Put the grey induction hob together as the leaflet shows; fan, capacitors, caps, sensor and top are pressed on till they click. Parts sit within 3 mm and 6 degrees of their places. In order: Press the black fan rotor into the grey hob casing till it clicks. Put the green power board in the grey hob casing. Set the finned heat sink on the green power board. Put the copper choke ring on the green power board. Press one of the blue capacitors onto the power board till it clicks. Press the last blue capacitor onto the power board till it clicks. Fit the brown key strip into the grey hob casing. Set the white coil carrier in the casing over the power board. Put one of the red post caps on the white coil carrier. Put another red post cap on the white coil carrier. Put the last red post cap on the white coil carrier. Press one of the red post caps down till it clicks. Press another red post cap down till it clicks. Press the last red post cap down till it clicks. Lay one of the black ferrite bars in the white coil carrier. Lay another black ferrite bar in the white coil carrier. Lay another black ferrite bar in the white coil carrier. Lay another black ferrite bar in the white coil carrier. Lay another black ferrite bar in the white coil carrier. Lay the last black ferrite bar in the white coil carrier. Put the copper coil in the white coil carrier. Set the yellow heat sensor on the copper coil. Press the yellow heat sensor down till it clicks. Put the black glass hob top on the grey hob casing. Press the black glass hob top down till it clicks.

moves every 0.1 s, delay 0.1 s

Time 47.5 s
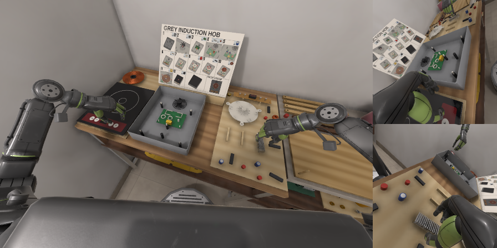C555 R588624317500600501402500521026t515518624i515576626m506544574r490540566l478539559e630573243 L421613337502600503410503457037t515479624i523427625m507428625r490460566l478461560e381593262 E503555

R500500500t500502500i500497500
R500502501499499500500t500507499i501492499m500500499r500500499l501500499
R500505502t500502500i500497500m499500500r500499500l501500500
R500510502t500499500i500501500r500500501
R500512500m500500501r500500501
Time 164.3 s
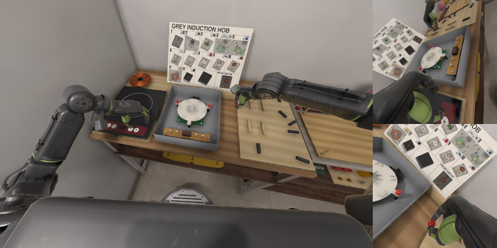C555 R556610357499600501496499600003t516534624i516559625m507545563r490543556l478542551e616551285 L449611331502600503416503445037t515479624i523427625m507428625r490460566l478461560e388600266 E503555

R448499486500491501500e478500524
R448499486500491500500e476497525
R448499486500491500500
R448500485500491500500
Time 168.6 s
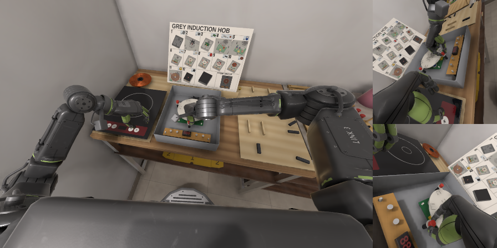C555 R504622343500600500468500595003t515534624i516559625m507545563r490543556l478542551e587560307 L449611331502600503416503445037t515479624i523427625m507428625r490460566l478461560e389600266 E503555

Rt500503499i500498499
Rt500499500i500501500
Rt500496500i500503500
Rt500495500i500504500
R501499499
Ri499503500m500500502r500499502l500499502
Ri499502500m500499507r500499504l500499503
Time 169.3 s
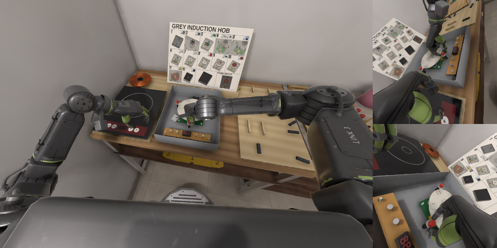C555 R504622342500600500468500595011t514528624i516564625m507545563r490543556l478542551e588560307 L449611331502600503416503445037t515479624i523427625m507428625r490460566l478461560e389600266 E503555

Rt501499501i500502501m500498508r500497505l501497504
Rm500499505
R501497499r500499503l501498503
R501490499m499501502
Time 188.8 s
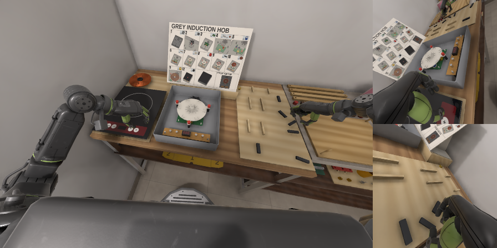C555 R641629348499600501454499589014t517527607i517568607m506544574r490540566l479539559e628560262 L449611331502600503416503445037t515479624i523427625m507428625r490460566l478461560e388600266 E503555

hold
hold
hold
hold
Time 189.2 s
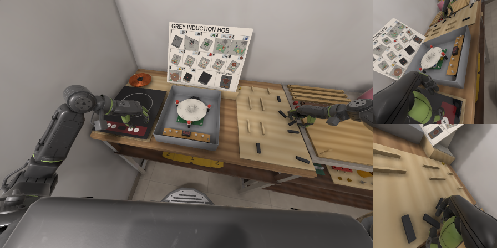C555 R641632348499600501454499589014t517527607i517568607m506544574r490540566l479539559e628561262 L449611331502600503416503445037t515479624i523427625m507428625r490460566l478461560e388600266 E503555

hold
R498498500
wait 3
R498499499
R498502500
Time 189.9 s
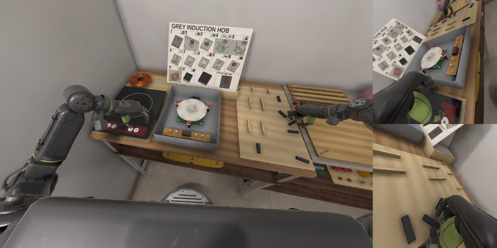C555 R640632348499600501454499589014t517527607i517568607m506544574r490540566l479539559e628561262 L449611331502600503416503445037t515479624i523427625m507428625r490460566l478461560e388600266 E503555

R499504500
R499503500
R499502499
R499503499
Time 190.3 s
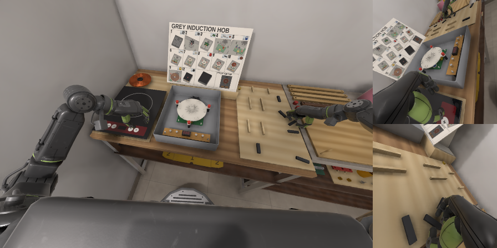C555 R640633349499600501453499589014t517527607i517568607m506544574r490540566l479539559e628562263 L449611331502600503416503445037t515479624i523427625m507428625r490460566l478461560e388600266 E503555

R499503499
R499502499
R499501499
R499501499
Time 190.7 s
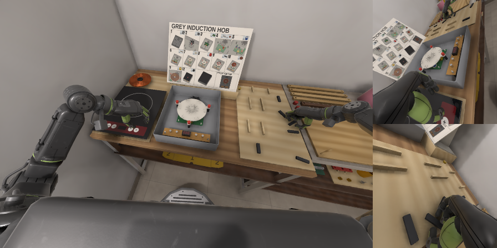C555 R640635349499600501454499589014t517527607i517567607m506544574r490540566l479539559e628562263 L449611331502600503416503445037t515479624i523427625m507428625r490460566l478461560e388600266 E503555

R499498499
hold
hold
hold
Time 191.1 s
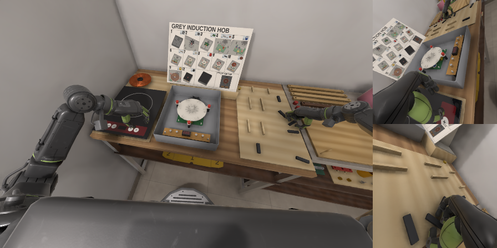C555 R640635349499600501454499589014t517527607i517568607m506544574r490540566l479539559e628562263 L449611331502600503416503445037t515479624i523427625m507428625r490460566l478461560e388600266 E503555

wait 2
Rt501501500i500499501
Rt501505500i501495501
hold
Ri500495500
Ri500494500
Rt500501500
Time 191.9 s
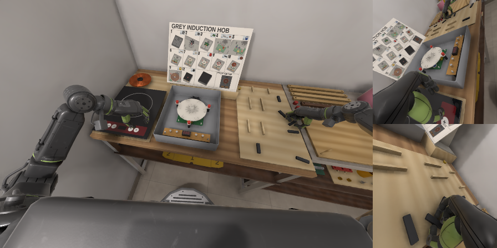C555 R640635349499600501454499589007t518531607i518562608m506544574r490540566l479539559e628562263 L449611331502600503416503445037t515479624i523427625m507428625r490460566l478461560e388600266 E503555

Rt500497500i501495500
Ri501494500
Rt500501499i500498499
Rt500505498i500497498m500500498r500500498l500500499
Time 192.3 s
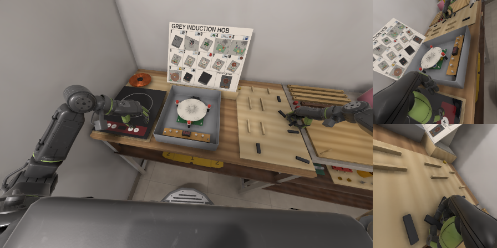C555 R640635349499600501454499589006t518529607i519556608m506543574r490540566l479539559e628562263 L449611331502600503416503445037t515479624i523427625m507428625r490460566l478461560e388600266 E503555

Rt501508497i501497497m500500497r500500497l500500497
R499492499i501495497
R499480499t500506498i501493497m500500497r500500497
R494467501m500500497r500500497l501501498
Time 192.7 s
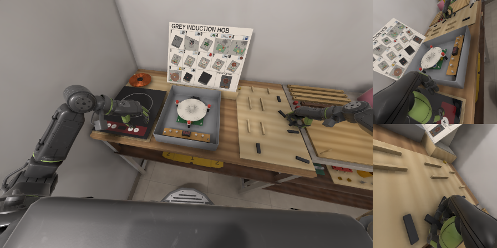C555 R640633349499600501454499589003t518533606i519558608m506544571r490540563l479539557e628561262 L449611331502600503416503445037t515479624i523427625m507428625r490460566l478461560e388600266 E503555

R486458503500498500500m500500497l501501498
R474459505500497500500m500500497r500500497l501501498
R462466507500496500500m500500497l500500498
R454476509500496500500m500500497r500501497l500500498
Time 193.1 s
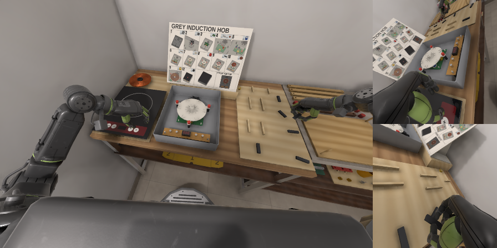C555 R632617350499600501451499587003t518533607i518558609m506544567r490540560l479540554e630555259 L449611331502600503416503445037t515479624i523427625m507428625r490460566l478461560e388600266 E503555

R450484511500496500500
R448491511500496500500m500500497r500501498l500501498e497496511
R447495511500496501500e496494513
R447496510500496501500e494497516
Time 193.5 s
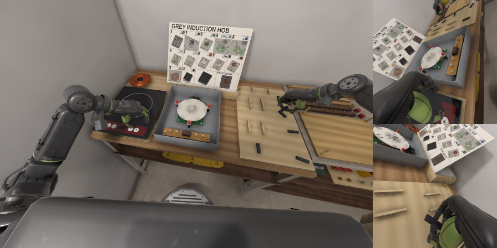C555 R611612355499600500446499584003t518533607i518558609m506544564r490541558l478541552e629553262 L449611331502600503416503445037t515479624i523427625m507428625r490460566l478461560e388600266 E503555

R447497510500495500500m500501499r500501499l500501499e492500520
R447498510501495500500
R448500510501495500500
R448500510500495501500i502493495r499501499
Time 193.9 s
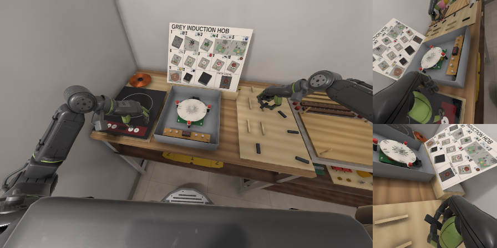C555 R589612360499600501440499580003t518533607i518558609m506545563r490542556l478542551e625554271 L449612331502600503416503445037t515479624i523427625m507428625r490460566l478461560e388600266 E503555

R447498511500495501500e484499529
R447498510500496500500e482496530
R448498510500496500500
R448499510500495500500
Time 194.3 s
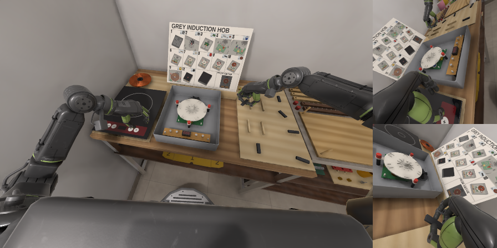C555 R566611364499600500435500576003t518533607i519558608m506545563r490543556l478542551e618552283 L449611331502600503416503445037t515479624i523427625m507428625r490460566l478461560e388600266 E503555

R448498510501495500500
R448500510501496500500
R448500510500496500500e470500528
R448502510500496500500e466499529
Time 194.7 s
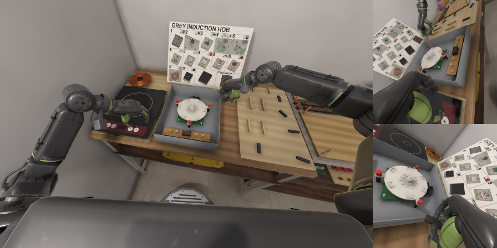C555 R544611369499600500430499571003t518533607i519558608m506545563r490543556l478542551e606553296 L449611331502600503416503445037t515479624i523427625m507428625r490460566l478461560e388599266 E503555

R449504510501496500500e464501527
R451510509501497500500
R455515508501497501500
R468522505
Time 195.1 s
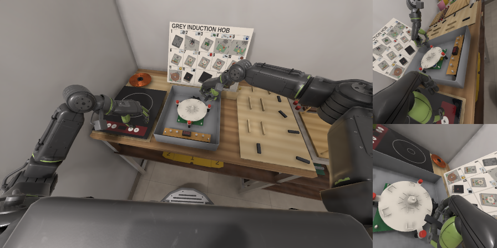C555 R525614373500600500426500567003t518533607i519558608m506545563r490543556l478542551e595554304 L449611331502600503416503445037t515479624i523427625m507428625r490460566l478461560e388600266 E503555

R483522502500498500500
R495516500
R500506499
R502500499
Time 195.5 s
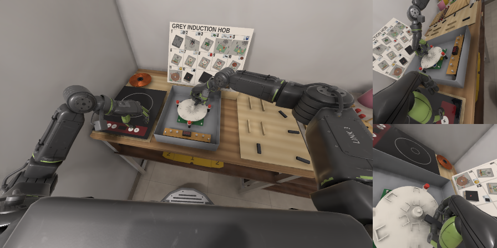C555 R515623375499600500424500565003t518533607i519558608m506545563r490543556l478542551e587560307 L449611331502600503416503445037t515479624i523427625m507428625r490460566l478461560e389600265 E503555

hold
hold
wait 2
R503499499
hold
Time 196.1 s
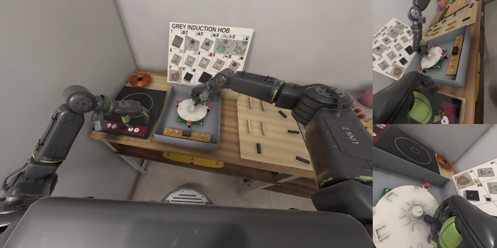C555 R515623375499600500424500565003t518533607i519558608m506545563r490543556l478542551e587560307 L449611331502600503416503445037t515479624i523427625m507428625r490460566l478461560e389600265 E503555

hold
hold
hold
R500499499501502501500
R500500499502503502500
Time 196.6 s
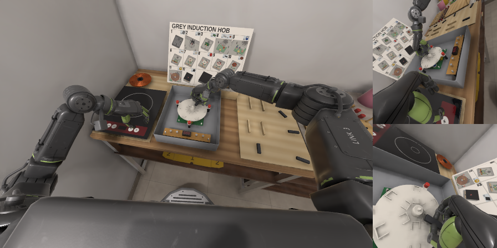C555 R516624375499600500424499566003t518533607i519558608m506545563r490543556l478542551e587560307 L449611331502600503416503445037t515479624i523427625m507428625r490460566l478461560e388600265 E503555

R501501498503503502500
R500501498503503502500
R501501499
R501501499e499497501
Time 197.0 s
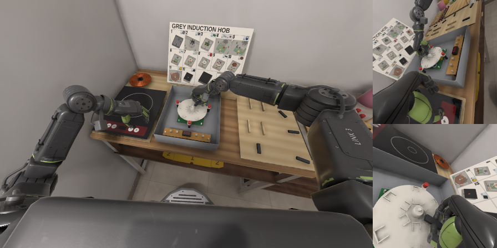C555 R515624375496600504428495569003t518533607i519558608m506545563r490543556l478542551e589561306 L449611331502600503416503445037t515479624i523427625m507428625r490460566l478461560e388600265 E503555

R501502499e498498501
R500501499
R500502499
R501502499
